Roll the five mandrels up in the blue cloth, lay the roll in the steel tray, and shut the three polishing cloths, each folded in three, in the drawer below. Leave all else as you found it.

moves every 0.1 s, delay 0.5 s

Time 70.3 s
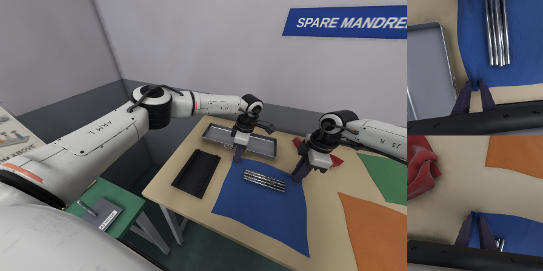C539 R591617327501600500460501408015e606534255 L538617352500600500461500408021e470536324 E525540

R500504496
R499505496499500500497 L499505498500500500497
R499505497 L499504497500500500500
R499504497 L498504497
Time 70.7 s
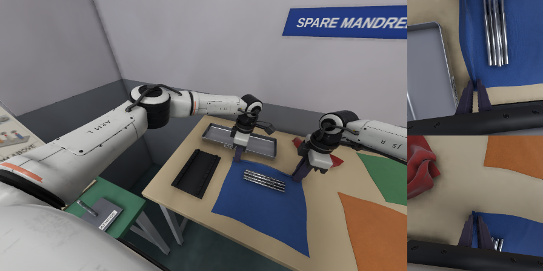C539 R591617327501600500460500408011e606534255 L538617351500600501461501408011e469536325 E525540

R500505496 L499504497
hold
L499504498
hold
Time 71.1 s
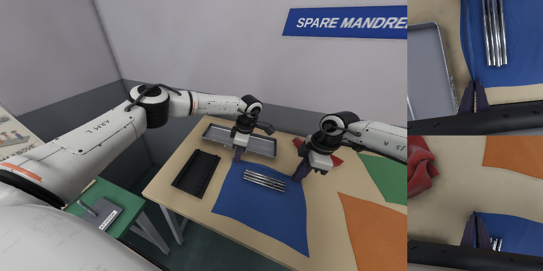C539 R591617326501600501460501408005e607534254 L537617350500600500461500408005e468536325 E525540

hold
hold
hold
hold
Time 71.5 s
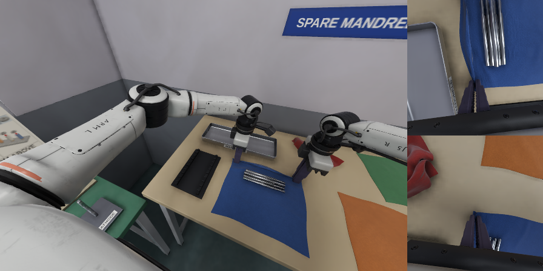C539 R591617325501600501460501408005e607534254 L537617350500600500461500408005e468536325 E525540

hold
R501500497501500499500 L498500499502500500500
R502496496504500498500 L497496498505501498500
R501492496509500496500 L497491497509501496500
R500489495513500494500 L496489496513500495500
R499490494515500494500 L496490495515499494500
R499492494516500493500 L496492495516500493500
R499494493516500493500 L496494494516500493500
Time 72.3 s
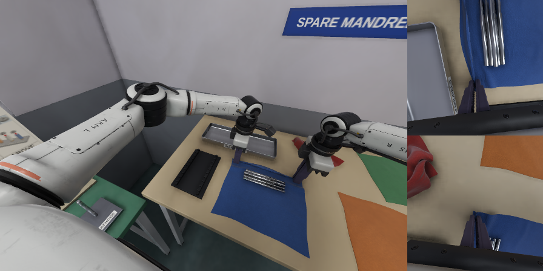C540 R591616324502600504460504408005e609532251 L536616349502600504460504408005e464534325 E525540

R498495492516500493500 L496495493516500494500
R498496491516500492500 L496496492516500494500
R497497490516501492500 L495497491516499493500
R496499490517500493500 L495498491517499493500
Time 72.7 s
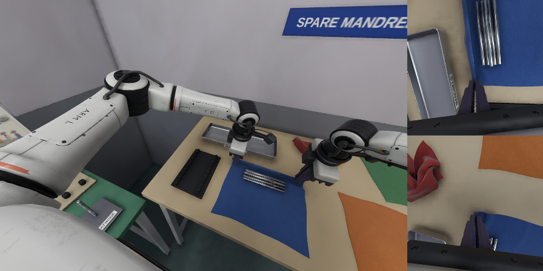C539 R590612322511596526462528412003e617528241 L535612347511596526462529412005e455527327 E525540

R496500491517500493500 L496500491517500493500
R497501492516500493500e503514494 L497502491515500494500e512508499
R497501493514500494500 L497502492513500494500
R498500496508500497500 L499500495509500496500
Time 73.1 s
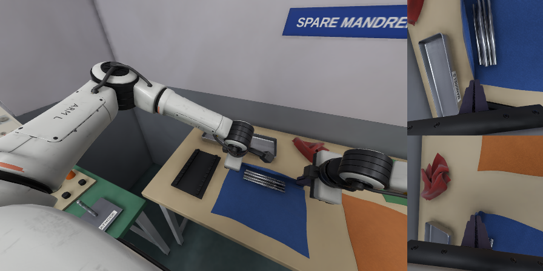C539 R588610318522585548467553422003e621529233 L533610343521585549466553422002e451525328 E525540

R499500499503500499500 L500500498
hold
hold
hold
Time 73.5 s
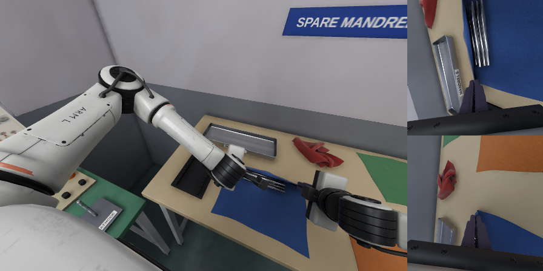C539 R586610314529568567473573437003e623535229 L532610339529569567473573437002e455528327 E525540

hold
hold
hold
hold
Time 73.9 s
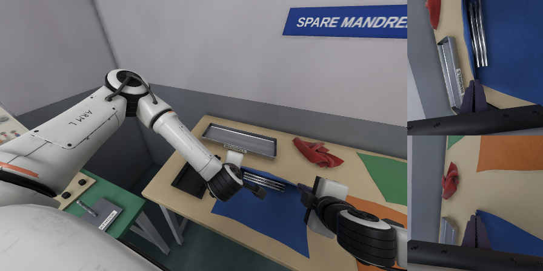C539 R586610314530566569474575439002e623536229 L532610339530566569474575439002e456529327 E525540

R499499498503500499500e498494504 L498499497503500499500
R498497496505500498500e495485510 L497498495506500498500
R497497497504500498500e492479515 L497499493506500497500
R499499498e489475517 L497501492506500497500
R501500499e493481510
Re497494503
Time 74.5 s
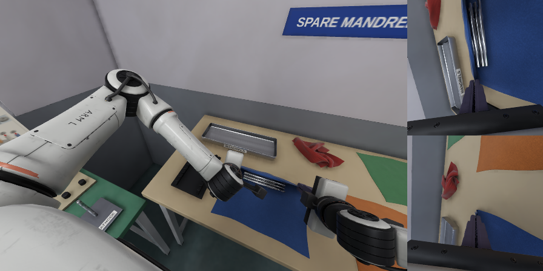C539 R586610314530565570474576441002e623535229 L531609338530565570474576441002e456529327 E525540

L500500500
hold
hold
hold
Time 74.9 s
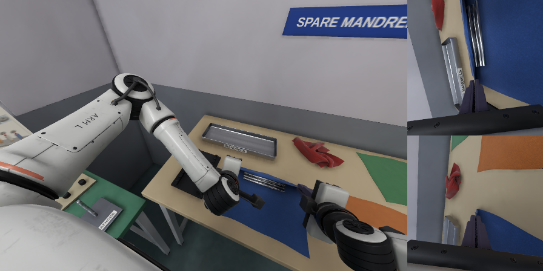C539 R585609313531561572476579443002e620526235 L530610335532558575477581447002e459532327 E525540

hold
hold
R499501495497501501500 L498500497499500500500
R496502490494501503500e502498495 L497501493497500501500
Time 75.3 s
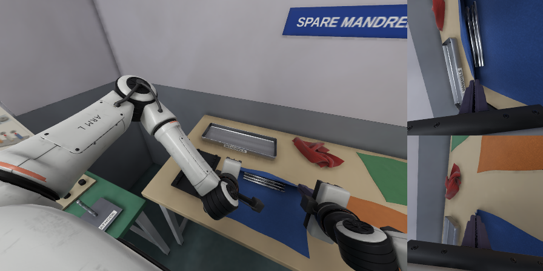C539 R586609313531562572476579443002e620526235 L530610335532558575477581447002e459532327 E525540

R495503489493500503500e504499493 L496502492496500502500
R496504490494500503500e503501494 L497502493497500502500
R497503494496500502500e502502496 L499501496498500501500
Re501502498
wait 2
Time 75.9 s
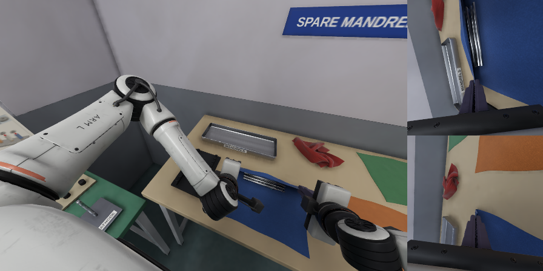C539 R584610310530567568473575439002e621525233 L529610333532561573476580444002e459531327 E525540

hold
hold
hold
hold
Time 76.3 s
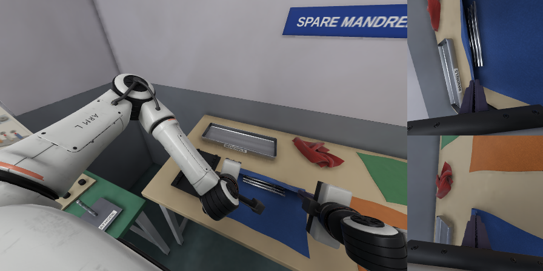C539 R583611308528571565471571435002e621526232 L529610332531563571475578442002e458531327 E525540

hold
hold
hold
hold
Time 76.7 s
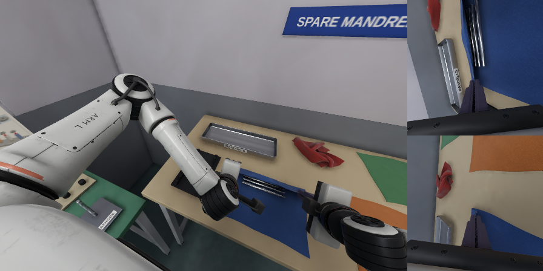C539 R583611308528571565471571435002e621526232 L529610332531563571475578442002e458531327 E525540

hold
hold
hold
hold
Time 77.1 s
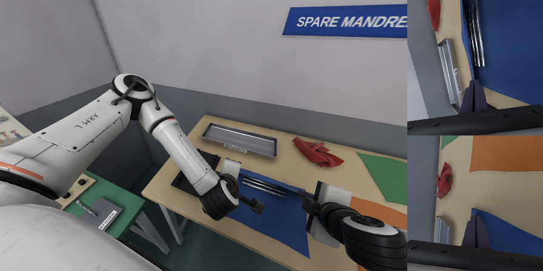C539 R583611308528571565471571435002e621526232 L529610332531563571475578442002e458531327 E525540

hold
hold
hold
hold
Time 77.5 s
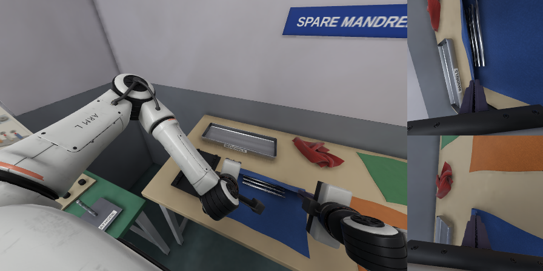C539 R583611308528571565471571435002e621526232 L529610332531563571475578442002e458531327 E525540

hold
hold
hold
hold
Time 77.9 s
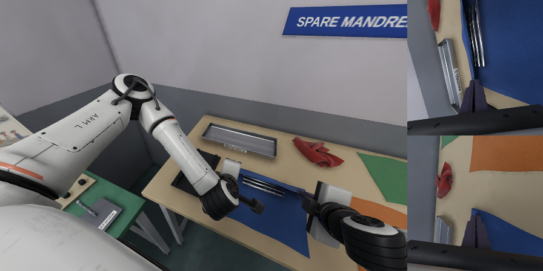C539 R583611308528571565471571435002e621526232 L529610332531563571475578442002e458531327 E525540

hold
hold
hold
hold
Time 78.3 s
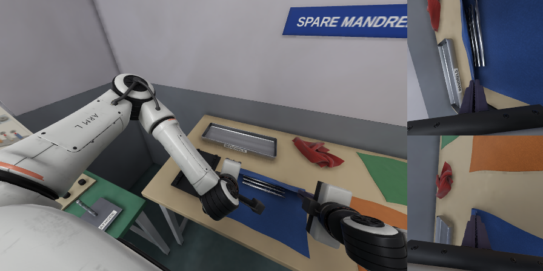C539 R583611308528571565471571435002e621526232 L529610332531563571475578442002e458531327 E525540

hold
hold
hold
hold
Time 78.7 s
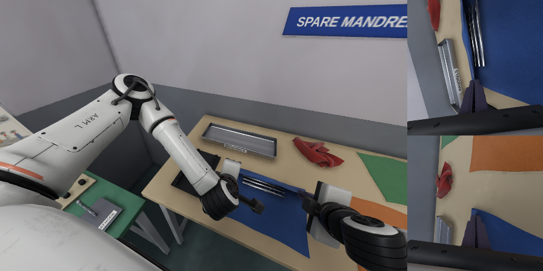C539 R583611308528571565471571435002e621526232 L529610332531563571475578442002e458531327 E525540

hold
hold
hold
hold
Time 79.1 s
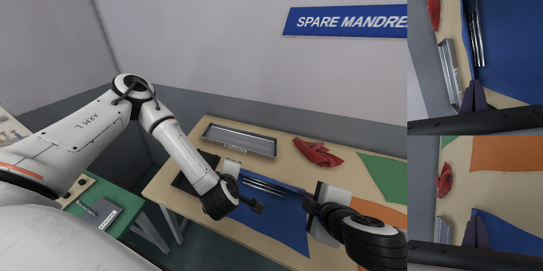C539 R583611308528571565471571435002e621526232 L529610332531563571475578442002e458531327 E525540

hold
hold
hold
hold
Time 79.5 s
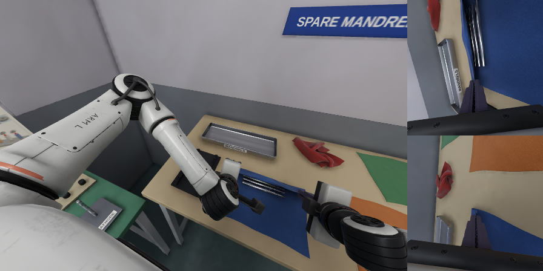C539 R583611308528571565471571435002e621526232 L529610332531563571475578442002e458531327 E525540

hold
hold
hold
hold
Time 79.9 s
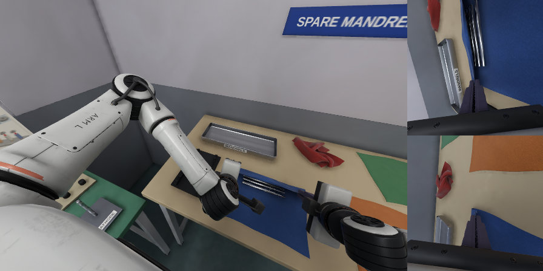C539 R583611308528571565471571435002e621526232 L529610332531563571475578442002e458531327 E525540

hold
hold
hold
hold
